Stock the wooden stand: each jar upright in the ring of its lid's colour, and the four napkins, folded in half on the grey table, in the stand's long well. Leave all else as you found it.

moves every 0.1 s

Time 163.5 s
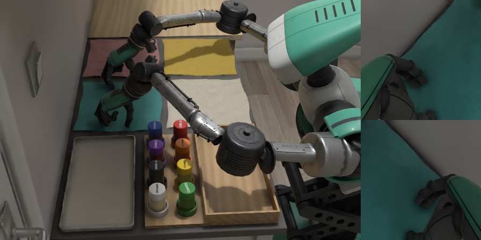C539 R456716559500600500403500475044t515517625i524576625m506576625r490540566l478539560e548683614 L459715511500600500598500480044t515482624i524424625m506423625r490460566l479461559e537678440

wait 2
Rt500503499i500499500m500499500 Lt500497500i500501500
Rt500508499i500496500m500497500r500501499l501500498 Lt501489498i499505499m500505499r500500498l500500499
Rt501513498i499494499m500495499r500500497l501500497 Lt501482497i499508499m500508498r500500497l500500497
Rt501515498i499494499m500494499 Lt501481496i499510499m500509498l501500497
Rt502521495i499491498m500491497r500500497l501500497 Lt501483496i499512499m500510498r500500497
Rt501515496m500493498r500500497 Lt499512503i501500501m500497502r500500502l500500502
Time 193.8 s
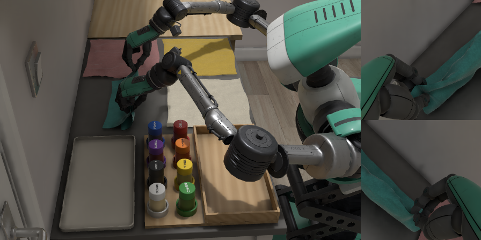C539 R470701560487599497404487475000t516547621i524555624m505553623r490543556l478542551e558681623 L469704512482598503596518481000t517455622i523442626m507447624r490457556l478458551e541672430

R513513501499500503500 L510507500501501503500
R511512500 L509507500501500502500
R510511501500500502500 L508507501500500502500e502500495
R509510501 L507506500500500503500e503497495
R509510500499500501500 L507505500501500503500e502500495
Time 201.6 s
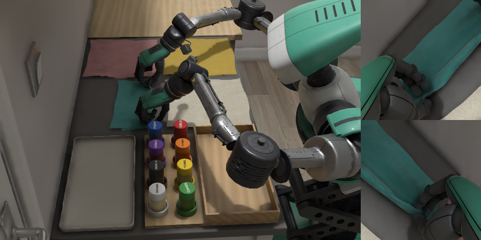C539 R479716560493600498403493475000t517546619i523558623m506556621r490540560l479540554e565686628 L485715514494600502598506480013t516464623i524436626m506437625r490460566l479461559e542673427

Rt500503500i499495500m500498501r500501497l500501498 L501502500499500500500t499506502i500502500
Rt499499501i500497500m500500501l500501498 Lt499508503r500500501l500500501
Rt499498502m500501501 Lt499509503
Rt499496502i500499500m500502501r499501499l500501499 L501502500500500500500t499509502
Rt499495502r499502500 Lt499510502i500499500
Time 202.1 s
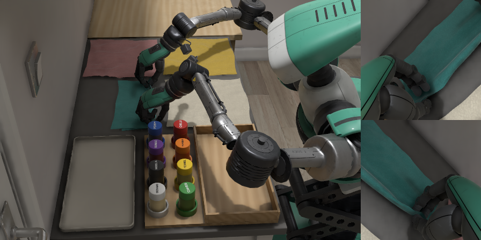C539 R479716560493600498403493475000t516542622i523557624m506556623r490541557l478541552e565686628 L485715514494600501598506481012t515464624i524438626m506438625r490460566l479461560e542673427

Rt499496502i500500501m500502502r500501501l500500501 Lt499511502
Rt499496502i500501501r500500503l501499503 Lt499511502
Rt499496502r500499504 Lt500511502
Rl501499503 L500503500t500511502
Lt500502500i500501499
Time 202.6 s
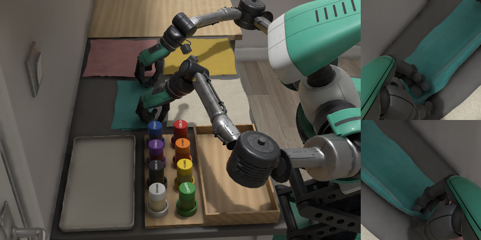C539 R479716560493600498403493475000t516541623i523557625m506557624r490541561l479540555e565686628 L485715514494600501598506481016t515468624i524437626m506438625r490460566l479461560e542673427

R499503500500500500500t499494501i501502500r500500502l501499502 L502503500t500495499i500503499m500502500r500500499l500500499
R498503500500500501500t499499502i501497501m501497501r500499505l500499504 L503503500500500501500t501489497i499506499m500505499r500500497l500500497
R498503500500500501500l500499504 L504503499t502481493i498509497m500509496l501500497
R499503500500500501500t499501501i500495500m500496500 L503502499500500501500t503475490i498512496m499511495r500500497
Rt499504500i500493499m500495500 L501501500500500501500m499509496r500500497l501499498
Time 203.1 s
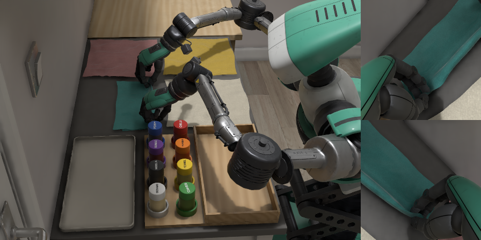C539 R479716560491600498404491475000t516540625i524554626m506554625r490540566l479539559e565686628 L487715513492600502598508481000t516455621i523443624m506445622r490460563l479461557e542673426

Rt499506500i500494499m500494500 Li499509497l501500498
R499504501500500500500i500494499 Lt502484492i499510496r500500497l500500498
Rt500505498i498496499m499496498 Li498511496m500507497r500500497l500500498
Rt501517494i497491497m499491495r500500498l500501499 Lt502483492l500500498
Rt502530488i495484494m498484492r500500497l501500497 Lm500507497r500499497l500499498
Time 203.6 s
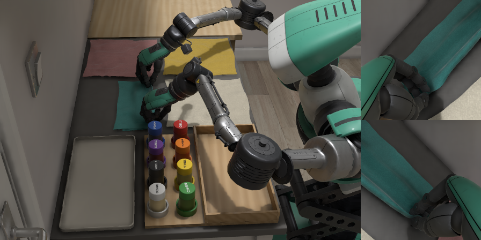C539 R479715560490600498404490475000t515540626i525551626m507552626r490540565l478539559e565686628 L487715513492600502598508481000t517454621i523443624m506446622r491460559l479460553e542673426

Rt503535485i494483492m498482490 Li498512496l500499498
Ri493484493r500500497l501501497 Lm500508497
Ri492486494r500500497l501500497 Lt502482492r499499499l500499499
Li498512495l500499499
Rt504534485i494484493m498482490r500500497l500500498 Lt502481491i498513495m499508496r499499499
Rl500500498 Lr500498499
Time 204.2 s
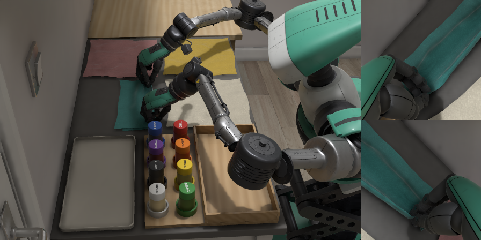C539 R479715560490599498404490475000t514542626i524549625m506551627r490540560l479539554e565686628 L487715513492600502598508481000t517455622i523443625m506446623r490458556l478458551e542673426

Rr500501497
Ri493486493l500501498
Lm500508496
Rr500501499
R499505501i494484493l500501499
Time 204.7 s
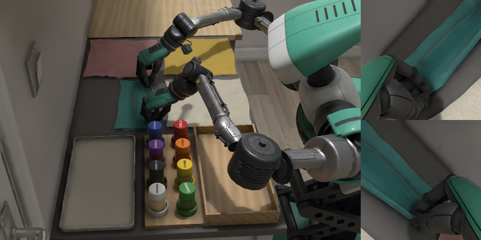C539 R479715560490599498404490475000t514542626i524550626m506552627r490541557l479540552e565686628 L487715513492600502598508481000t517455622i524444625m506447623r490457556l478458551e542673426

Rr499501499 Lt501481490
Rr499501499l500501499
hold
Rr500501499
L500500500
R500503501 L499498500
R500500501500500499500r500501500 L498496501
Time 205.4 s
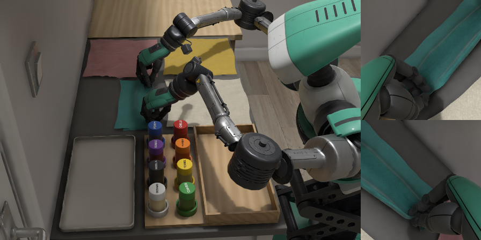C539 R479715560490600498404490475000t515542626i527548625m506552627r490543556l478542551e565686628 L487715513492600502598508481000t517455622i524444625m506447623r490457556l478458551e542673426

R500497501500500498500 L498493501500500499500
R500493501 L498491500
R501490501501500499500 L498490500500500499500
R501490500501500499500 L499491500
R501491500500500498500 L499491500
